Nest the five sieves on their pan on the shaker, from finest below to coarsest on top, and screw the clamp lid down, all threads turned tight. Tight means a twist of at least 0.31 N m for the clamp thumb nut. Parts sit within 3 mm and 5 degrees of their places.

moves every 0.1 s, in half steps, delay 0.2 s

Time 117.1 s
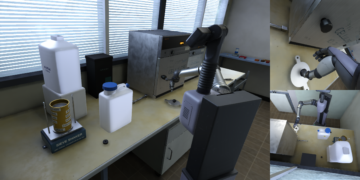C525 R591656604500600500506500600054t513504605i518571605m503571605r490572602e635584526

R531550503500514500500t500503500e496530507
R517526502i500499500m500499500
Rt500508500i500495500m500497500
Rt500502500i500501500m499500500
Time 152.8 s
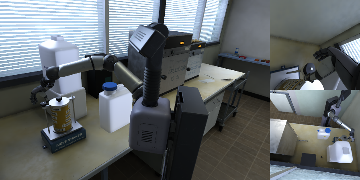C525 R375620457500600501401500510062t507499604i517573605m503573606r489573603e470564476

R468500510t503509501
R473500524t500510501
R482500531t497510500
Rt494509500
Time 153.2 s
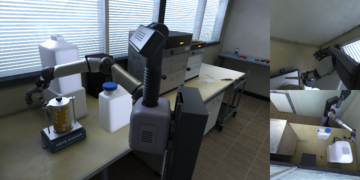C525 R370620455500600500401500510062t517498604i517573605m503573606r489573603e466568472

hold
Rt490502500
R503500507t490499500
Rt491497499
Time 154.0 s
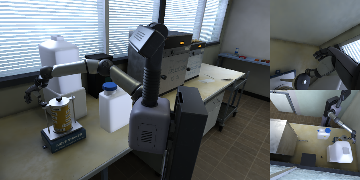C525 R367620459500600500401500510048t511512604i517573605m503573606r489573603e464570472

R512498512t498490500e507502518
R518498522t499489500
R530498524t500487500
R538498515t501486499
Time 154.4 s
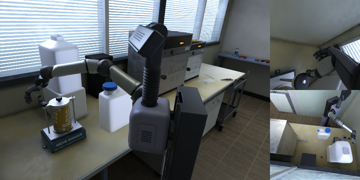C525 R367620460500600500401500510048t510512604i517573605m503573606r489573603e464570473

R541498499t503486499
R537498484t504489499
R527498474t505493500
R516500468t505498500
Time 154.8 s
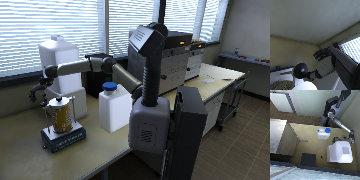C525 R372620464500600501401500510058t508503604i517573605m503573606r489573603e469567478

R504500466t502506501
R492500466t500508501
R481498472t500507501
R471498481t501507500
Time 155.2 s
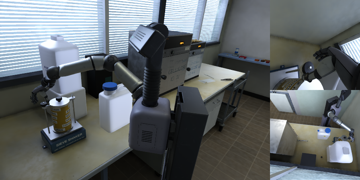C525 R376620459500600501401500510062t513498604i517573605m503573606r489573603e470564477

R464500496t502509500
R466500510t500510500
R473500524t498510500
R484498534t496509500
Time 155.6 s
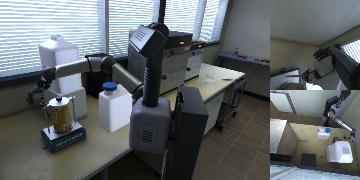C525 R372620455500600501401500510061t515500604i517573605m503573606r489573603e467567473

R499500540t493507500
R511500541t491503500
R525500533t490498500
R533500520t491494500
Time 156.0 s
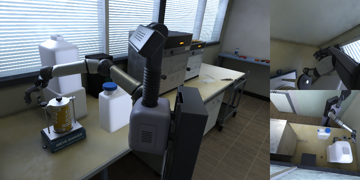C525 R368620459500600500401500511048t519512604i517573605m503573606r489573603e464570473

R527500509t494490500e520492526
Rt498488500
Rt501490500
Rt503493500
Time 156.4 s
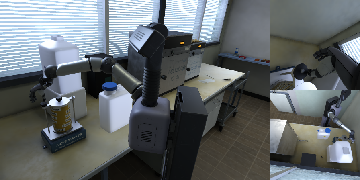C525 R372621464500600500401500511048t508512604i517573605m503573606r489573603e468568477

Rt504495500
R503492496t505497500
R503476496t505499501
R505456493500502500500t505500501
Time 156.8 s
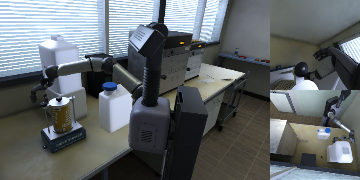C525 R372621464500600500401500510057t508503604i517573605m503573606r489573603e468568478

R518444477500508500500t505501501
R534442457500516500500t503502500
R555444435500526500500t500503500
R568446417500532502500
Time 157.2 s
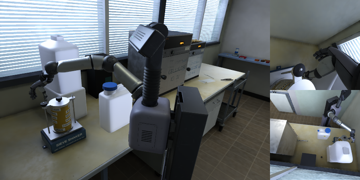C525 R374614462500600500401500513058t513503605i517573605m503573606r489573603e469566477

R578446406502536502500e548426448
R580446405502536500500
R580444405500536500500
R580446407500536500500
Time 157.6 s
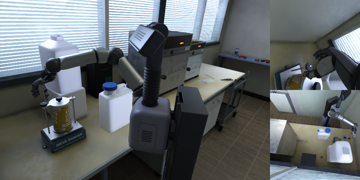C525 R385605448499600501405499531055t513505605i517573605m503573606r489573603e476553471

R580448405500536500500
R580450405500536500500e540462428
R581454403500536500500e536470427
R581458403500536500500e534476427
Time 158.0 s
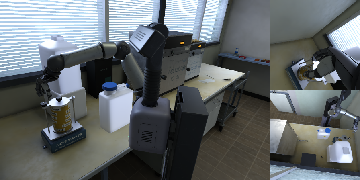C525 R399595432499600501414499551055t513505605i517573605m503573606r489573603e485543459

R580466407502534500500e529482428
R573474414502530500500e516492446
R559484431500524498500e499502469
R541492453500516498500e490506488
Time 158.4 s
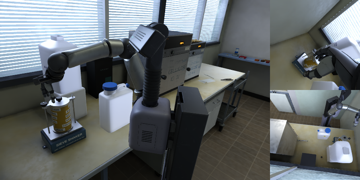C525 R413588415498600502427498568055t513505605i517573605m503573606r489573603e491539446

R521496475498510500500e491504496
R508498489500504500500
hold
hold
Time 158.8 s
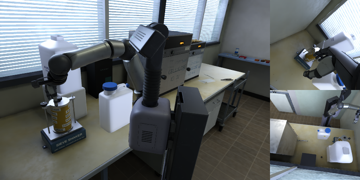C525 R419587408499600502434498575055t513505605i517573605m503573606r489573603e491539442

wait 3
R500500500
hold
R500500502
hold
R500500500
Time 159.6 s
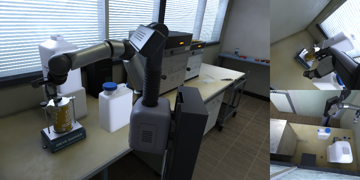C525 R420587407499600502434498575055t513505605i517573605m503573606r489573603e491539442

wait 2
R500504498
R500512498e498514502
R500528500e498530502
R500542500e500544502
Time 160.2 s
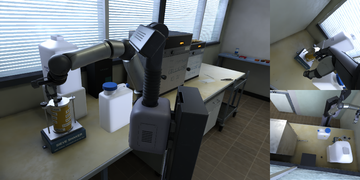C525 R419587408499600502434498575055t513505605i517573605m503573606r489573603e491539442

R500554500e500550500
R500560500e500552500
R500560498e500552500
R500556498e500552500
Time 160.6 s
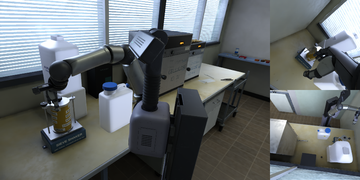C525 R419594408499600502434498575055t513505605i517573605m503573606r489573603e490545442

R500552498e500552500
R500550500e500552500
R500550500e500552500
R500550500e502552500
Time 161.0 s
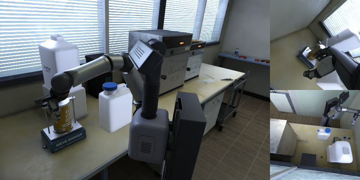C525 R419604407499600502434498575055t513505605i517573605m503573606r489573603e490554442

R502548498e502552500
R502548498e500552500
R500550498e500552500
R500552500e500552500
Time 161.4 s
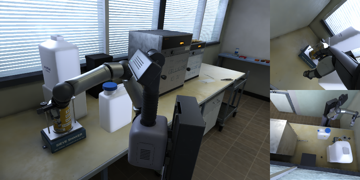C525 R419613408499600502434498575055t513505605i517573605m503573606r489573603e490563442

R500550500e500552500
R500540500e502552500
R500526498e502540500
hold
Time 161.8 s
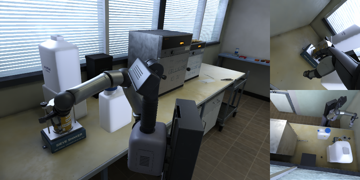C525 R419622408499600502434498575055t513505605i517573605m503573606r489573603e490572442

hold
hold
hold
B500495500
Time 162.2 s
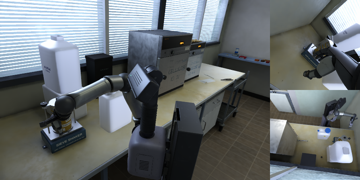C525 R419625407499600502434498575055t513505605i517573605m503573606r489573603e490578442

B501485500
R501500504 B501472500
B501461500
B502451500
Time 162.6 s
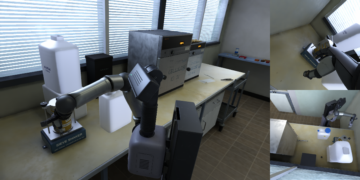C525 R420626410499600502434498575055t513505605i517573605m503573606r489573603e491577444

B502443499
B502438499
B503435500
B503435500
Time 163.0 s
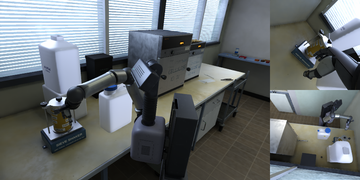C525 R423626433499600502434498575055t513505605i517573605m503573606r489573603e494577464

B502438500
B502443499
B502450499
B502459500
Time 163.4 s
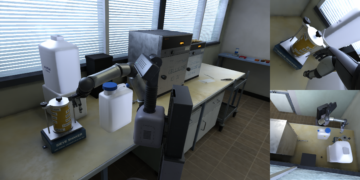C525 R427626461499600502434498575055t513505605i517573605m503573606r489573603e497577492

B501470500
B501482500
B501493498
B501495486
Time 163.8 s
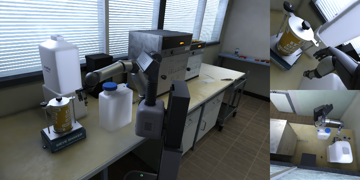C525 R429626478499600502434498575055t513505605i517573605m503573606r489573603e500577510

B502490468
B503482453
B504479446
B504480449
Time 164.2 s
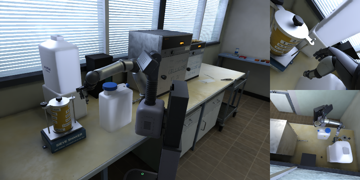C525 R429626487499600502439498579055t513505605i517573605m503573606r489573603e502577516

B503485461
B501492479
hold
hold
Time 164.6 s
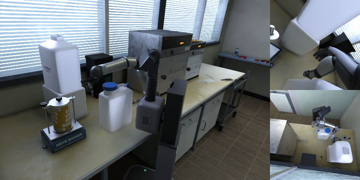C525 R433626511499600502450498587055t513505605i517573605m503573606r489573603e508577529

hold
hold
hold
hold
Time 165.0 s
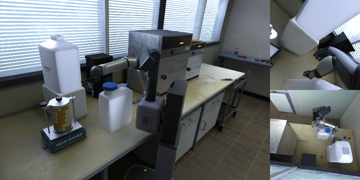C525 R433626510499600502450498587055t513505605i517573605m503573606r489573603e509577530

hold
R498506518500498500500
R499514540500494502500
R496526572500488502500
R492536594500484502500
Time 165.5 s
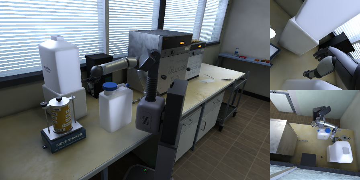C525 R433626512499600502450498586055t513505605i517573605m503573606r489573603e509577530

R489546608500480500500e516510586
R487554614500478500500e512516590
R483562614500476500500e510524590
R481566610500476500500e506528582
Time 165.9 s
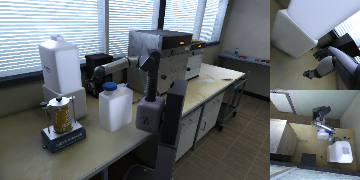C525 R431633528498600502442498581055t513505605i517573605m503573606r489573603e512577541

R474568607502476500500e500534576
R470570605502476500500
R464572603502476502500
R462574601500476502500
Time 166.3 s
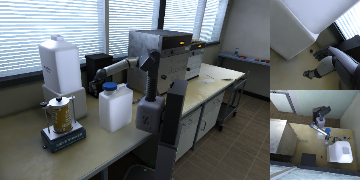C525 R427644548498600502430498572055t513505605i517573605m503573606r489573603e513582556

R456574597500476502500
R450574593502476500500
R444574589502476502500e463566547
R438572587502478502500e457574541
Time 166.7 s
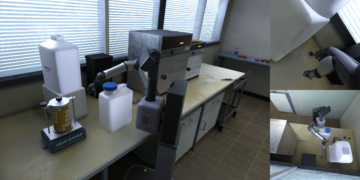C525 R420657566498600501420497561055t513505605i517573605m503573606r489573603e511590567

R432570586500478502500
R428568582500480502500
R424562574502480502500
R426556566502482502500
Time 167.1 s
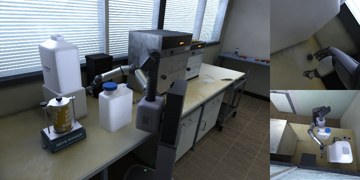C525 R409670581498600501413497549055t513505605i517573605m503573606r489573603e504602574

R439542549502486502500
R455530533500492502500
R474514517
hold
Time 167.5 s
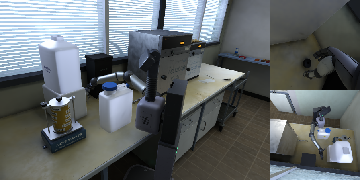C525 R397680593497600501408497540055t513505605i517573605m503573606r489573603e494618576

hold
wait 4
R502496496
R502494494
hold
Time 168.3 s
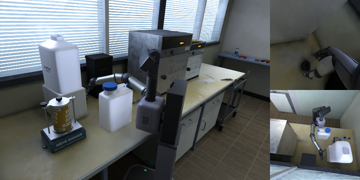C525 R395682594496600501408496539055t513505605i517573605m503573606r489573603e491622575

hold
hold
R502514498t500503500i500497500m500498500r500498500
R502530500502498500500t500509500i500495500m500497500
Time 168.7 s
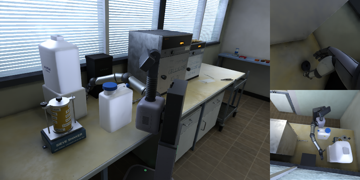C525 R395681594496600501408496539055t513505605i517573605m503573606r489573603e491622575

R502542500t500502500i500498500m500498500
R502538498t500511499i500493500m500495499
R502526498t500498500i500501500m500500499
Rm500501500
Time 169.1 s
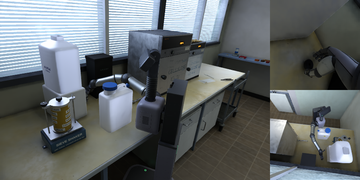C525 R395686594496600502408496538047t513510605i517570605m503571606r489572603e490624575

hold
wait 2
Rt500503500i500496500m500496500r500496500
Rt500511500i500488500m500488500r500488500
Rm500488500r500488500
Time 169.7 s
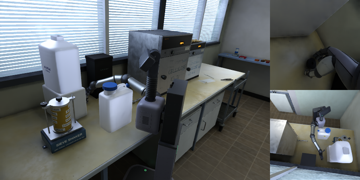C525 R395689594496600502408496538049t513509605i517570605m503571605r489572603e490625575

Rt500504499i500497499m500498499r500493499
Rt501518495i500490497m500495498r500494499
Rt503531488i500482495m500491497
Rt504534486i500479494m500489497
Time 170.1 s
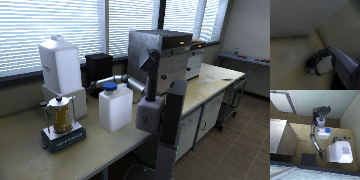C525 R395689594497600502408496538031t513517605i517561605m503560605r489560602e490625575

Rt504533486i499478493m501488497
Ri498477492m501487496r500498500
Rt503529488i498481494m501488496
Rt502523492i499484496m500491497
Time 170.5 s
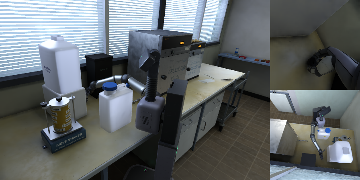C525 R395689594497600502408496538025t513522604i519560605m503560605r489556602e490625575

Rt501516495i500488497m500493498
Rt501512497i500491498m500495499
Rt500508498i500493499m501496499
Rt500506499i500495499m501497499
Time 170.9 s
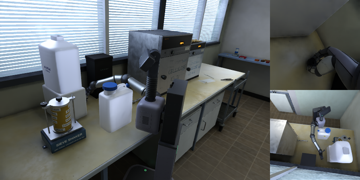C525 R395689594497600502408496538026t513521604i517560605m503560605r489554602e490625575

Rt500505499
Rt501510498i500493498m500496499
R500494498t502517496i499490498m500494499
R500488498t502520494i499488497m500493498
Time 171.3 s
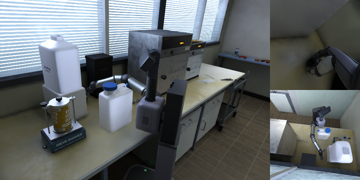C525 R395689594496600502408496538028t513519604i518559605m504560605r489554602e490625575

R500474498t502520494
R502458498t502519495m500493498r500499500
R508444498500498500500t501517496e516480510
R520436498498492500500t501516496i500489498
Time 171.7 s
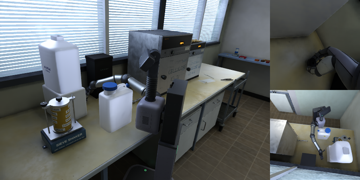C525 R395687594497600502408496538026t513520604i518559605m503560605r489554602e490624575

R544438499498480498500t501514497i500491498m501494498
R572444498498468498500t501512498i500493499m501495499
R592450496500460500500t501509498i499494499m501496499
R602452496500456500500t501508498i499495499
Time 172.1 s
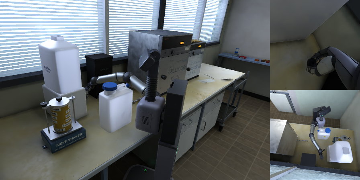C525 R398678594497600501406497534027t513520604i518559605m503559605r489553602e495620578

R606452494500454500500t501506499i499496499m500497499
R606450494500454498500t500505499e609512549
R608452493500454498500t500507499
R610452495500454498500t500510498i500495499m500497499
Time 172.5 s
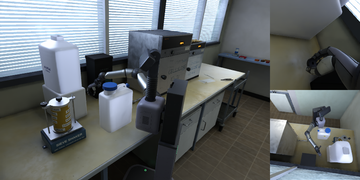C525 R414669594497600500401497510028t513519605i517559606m504559605r489553602e513616588

R610452495498454498500t501511498i500494499m500496499
R608452495498454498500
R602454498500456498500
R592458498500460498500t500509498
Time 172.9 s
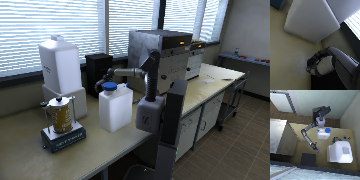C525 R433661593497600500402497483028t513519605i518559605m503559605r489553602e531619594

R572466498500468498500i500495499
R552476499500476498500t500508499m501497499
R528486497t500507499
R512492498
